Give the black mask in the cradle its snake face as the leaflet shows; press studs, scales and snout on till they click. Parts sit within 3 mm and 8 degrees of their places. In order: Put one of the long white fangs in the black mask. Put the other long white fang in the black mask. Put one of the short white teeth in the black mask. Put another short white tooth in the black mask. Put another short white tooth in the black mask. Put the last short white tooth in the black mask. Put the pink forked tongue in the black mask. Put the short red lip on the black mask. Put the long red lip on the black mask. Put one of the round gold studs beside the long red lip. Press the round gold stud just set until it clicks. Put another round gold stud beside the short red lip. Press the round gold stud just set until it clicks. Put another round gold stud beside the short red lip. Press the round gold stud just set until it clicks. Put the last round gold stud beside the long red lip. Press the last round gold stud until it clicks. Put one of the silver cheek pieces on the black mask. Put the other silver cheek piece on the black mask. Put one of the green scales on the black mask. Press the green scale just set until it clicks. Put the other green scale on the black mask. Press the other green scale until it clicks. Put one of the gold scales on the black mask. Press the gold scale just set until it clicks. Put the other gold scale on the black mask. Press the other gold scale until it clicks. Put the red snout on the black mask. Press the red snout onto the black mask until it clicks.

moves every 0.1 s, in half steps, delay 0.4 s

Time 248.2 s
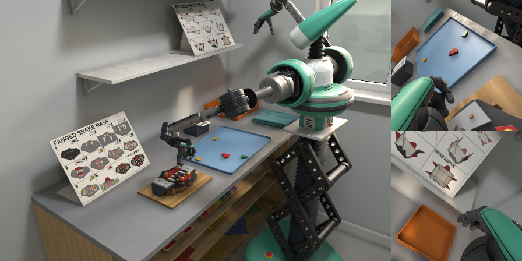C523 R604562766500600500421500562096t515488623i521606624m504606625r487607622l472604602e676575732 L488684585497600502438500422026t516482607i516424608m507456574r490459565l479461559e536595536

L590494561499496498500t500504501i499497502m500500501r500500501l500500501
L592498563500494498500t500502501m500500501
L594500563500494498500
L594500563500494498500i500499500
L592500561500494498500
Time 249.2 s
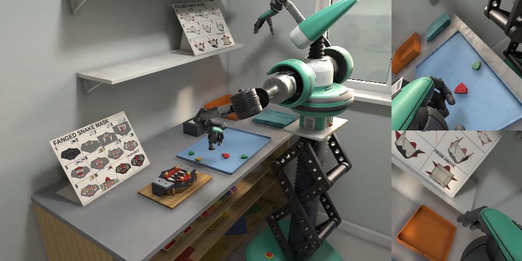C523 R604562766500600500421500562096t515488623i521606624m504606625r487607622l472604602e676575732 L526678611498600501444500417021t516478607i517428608m506456574r490460566l478461560e545592526

L572560550500496500500
L564560544e459526558
L551550535500496500500e464518555
L537536525
L522520513
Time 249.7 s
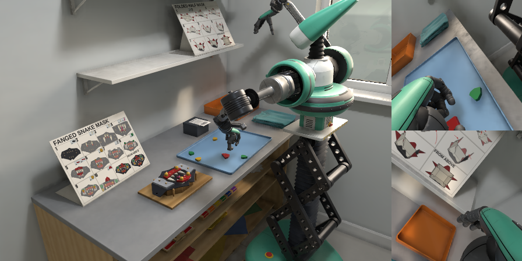C523 R604562766500600500421500562096t515488623i521606624m504606625r487607622l472604602e676575732 L548688626500600500447500415021t516478607i517428608m506456574r490460566l478461560e538596534

L507508504
hold
hold
hold
hold
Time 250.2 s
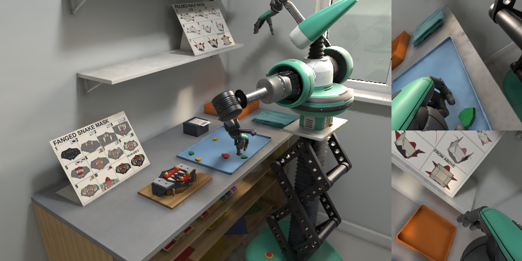C523 R604562766500600500421500562096t515488623i521606624m504606625r487607622l472604602e676575732 L559698633500600499449499414021t516478607i517428608m506456574r490460566l478461560e530601547

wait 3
L499510498500498500500
L499522498
L499528498
L500528498
L500524500
L500516500
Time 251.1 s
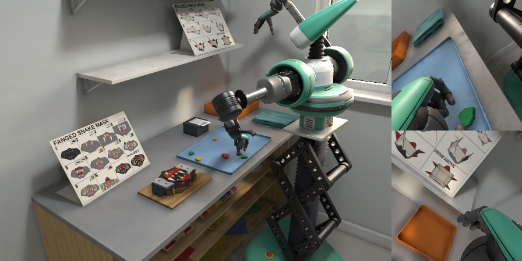C523 R604562766500600500421500562096t515488623i521606624m504606625r487607622l472604602e676575732 L559699633500600500450500414021t516478607i517428608m506456574r490460566l478461560e530602547

L498508500
hold
hold
Lt500501500
Lt501497500i500502501
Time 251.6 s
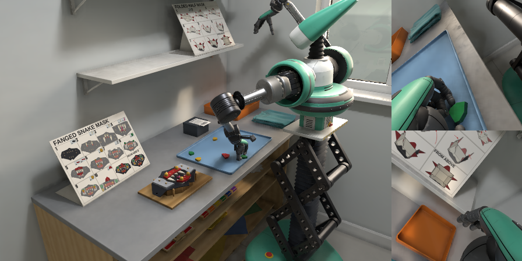C523 R604562766500600500421500562096t515488623i521606624m504606625r487607622l472604602e676575732 L559705633500600500450500413020t516478607i517428607m506456574r490460566l478461560e529604550

L500502498t501495500i500504501
Li500504501
Li500504500
L500502498i501504500
Lt500499500i501504500
L500500498t500502500i500500501
L500494498t500498499i500503499m500500499r500500499l500500499
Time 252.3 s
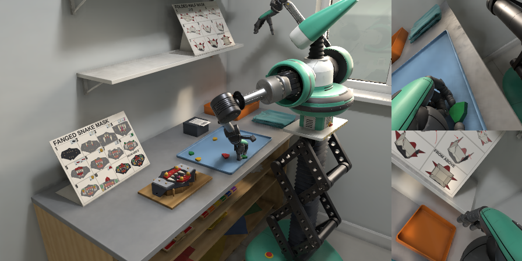C523 R604562766500600500421500562096t515488623i521606624m504606625r487607622l472604602e676575732 L559705633500600500450500413015t517474606i517431607m506456574r490460566l478461560e529604550

L500484498t501493497i501506497m500500497r500500497l501500497
L500470500t501490497i502509496
L500462500m500500497r500500497l501499497
L502474500t500490497i501510497m500500497r500500497l501499497
Li501510496m500500497
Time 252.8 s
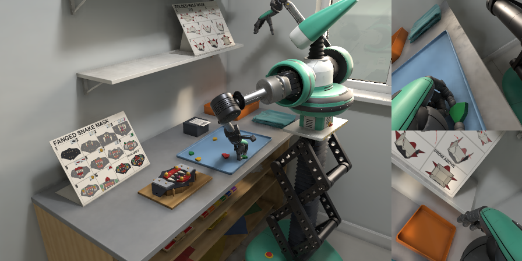C523 R604562766500600500421500562096t515488623i521606624m504606625r487607622l472604602e676575732 L559705633500600500450500413014t517474606i518434608m506456574r490460566l478461559e529604550

Lt501489496i501511496m500500497r500500497l500500498
Lm500500497r500499497l500500498
L497496497
L480482489500502498500i502511495m500500497r500499498l500499498
L460464478500506498500
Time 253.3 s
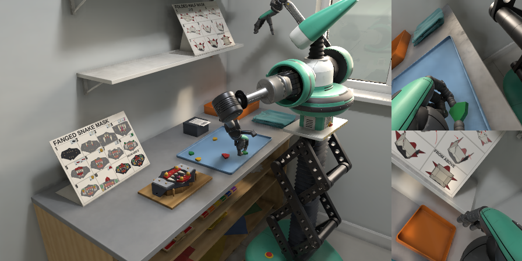C523 R604562766500600500421500562096t515488623i521606624m504606625r487607622l472604602e676575732 L559699633500600500450500413011t517472606i518435607m506456569r490460561l479460555e531602546

L444448468500508500500
L435440462498510500500m500499498r500499499l500499499
L428440458499512498500
L422444457499512498500
L416454455499512498500r499499499
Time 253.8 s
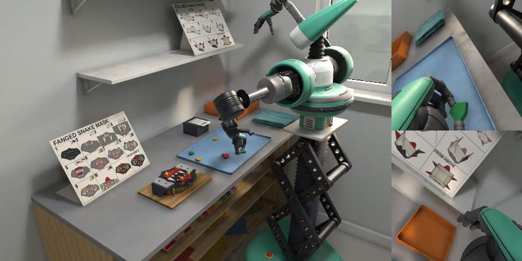C523 R604562766500600500421500562096t515488623i521606624m504606625r487607622l472604602e676575732 L555695631500600500448500414011t518472606i517435608m506456565r490459558l479459552e533600542

L411466452496514499500
L407480449496514499500
L405490449497514497500
L405498449497514497500
L405500449496514499500
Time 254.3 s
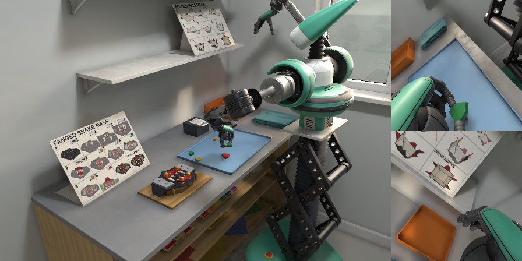C523 R604562766500600500421500562096t515488623i521606624m504606625r487607622l472604602e676575732 L535680619501600499440500420011t518472607i517435608m506455563r490458557l478458551e540594532

L405502449498516500500
L405500449498516500500
L405502449496514499500e466504549
L407506449496514499500e466504558
L414518455496512501500
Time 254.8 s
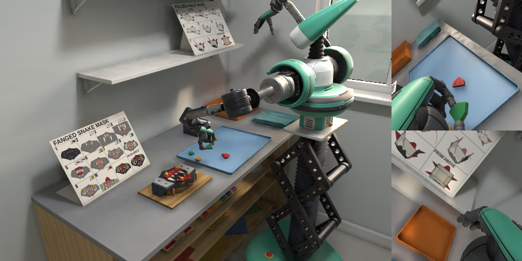C523 R604562766500600500421500562096t515488623i521606624m504606625r487607622l472604602e676575732 L510677606503600497430500428011t518472607i517435608m506455563r489458556l478458551e537594535

L429534461496510501500
L458544478
L483548492498504501500
L499532498
L500512498
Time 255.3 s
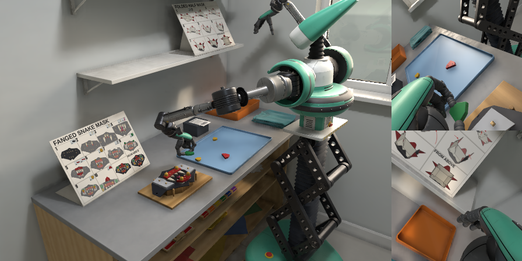C523 R604562766500600500421500562096t515488623i521606624m504606625r487607622l472604602e676575732 L486679592504600496422501438011t518472607i517435608m506455563r489458556l478458551e529597548

L500502498
hold
hold
L502504500501498506500
L504508501499496512500
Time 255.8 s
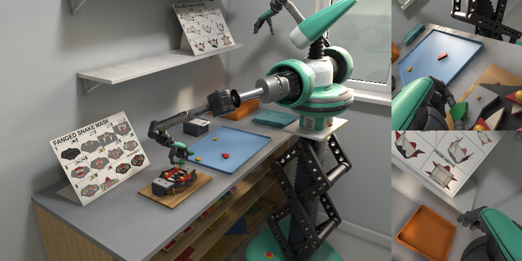C523 R604562766500600500421500562096t515488623i521606624m504606625r487607622l472604602e676575732 L481687589504600495419501441011t518472607i517435608m506455563r489458556l478458551e526602557

hold
L502500500501500504500
hold
hold
L500504500
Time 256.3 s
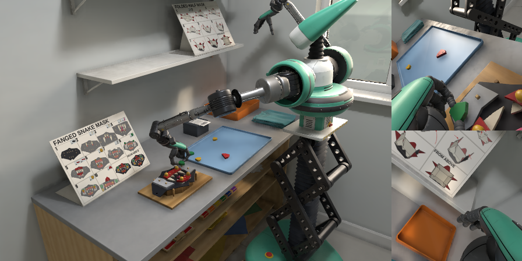C523 R604562766500600500421500562096t515488623i521606624m504606625r487607622l472604602e676575732 L481689590500600495420497440011t518472607i517435608m506455563r489458556l478458551e527601554

L500508500501498502500
L500510500
L500512500
L500510500
L500506500
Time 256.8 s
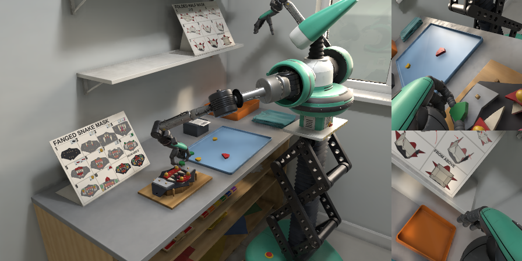C523 R604562766500600500421500562096t515488623i521606624m504606625r487607622l472604602e676575732 L481689590498600495420495440011t518472607i517435608m506455563r489458556l478458551e527601553

hold
hold
hold
Lt500495498i501506498
L500500500t500501500i500501500
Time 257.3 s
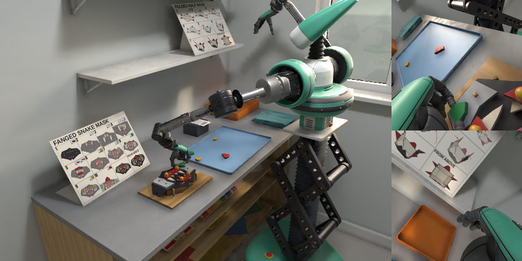C523 R604562766500600500421500562096t515488623i521606624m504606625r487607622l472604602e676575732 L481691590497600496421495439012t518472607i518435608m506455563r489458556l478458551e527602554

Li500499500
Lt500502500i500498500
Lt500502500i500498500
Lt500503500i500497500
L500490500t499503500
L500482500m500500501
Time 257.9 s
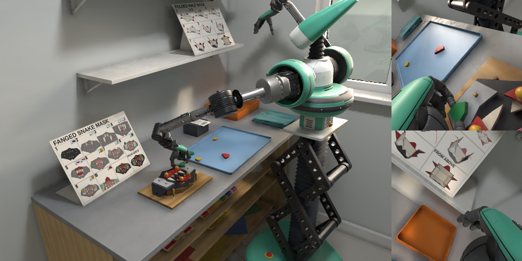C523 R604562766500600500421500562096t515488623i521606624m504606625r487607622l472604602e676575732 L481691590497600496421495439013t518473607i517434608m506455563r489458556l478458551e527602554

L500478500t499500500m500501505r500502503l500500502
L500478500m500502507r500502506l500501504
L500486500m500501507r501502506l501503505
Lm500500506r500500503l501502505
Lr500500502l500500503
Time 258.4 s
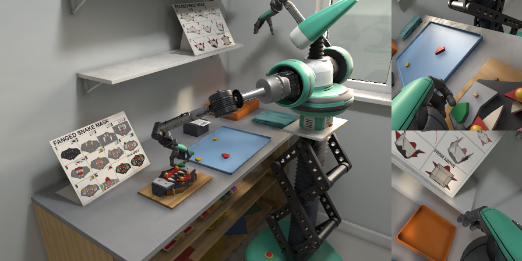C523 R604562766500600500421500562096t515488623i521606624m504606625r487607622l472604602e676575732 L481690590497600496421495439019t517477607i517431608m506455563r489458556l478458551e527601553

Li499499500m500500503r500500502l500500502
L500498500500502500500t500497500i500503500r500500504l501500502
L502500499500504500500t500495500i500505500m500500501r500500503l501501502
L502502499500508500500t501495500
L504502499498510500500i501505500
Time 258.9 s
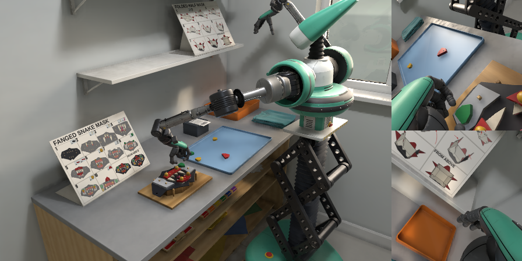C523 R604562766500600500421500562096t515488623i521606624m504606625r487607622l472604602e676575732 L481687590497600496421495439017t517476607i517431608m506457573r490460562l478461557e528600552

L502502500498510500500i501505500
L502502500500508500500t500499500i501505500
L502502499500508500500t500498500i501505500
L504502499500510500500t500497500i500505500
L504502499500510500500t500496500i500505500
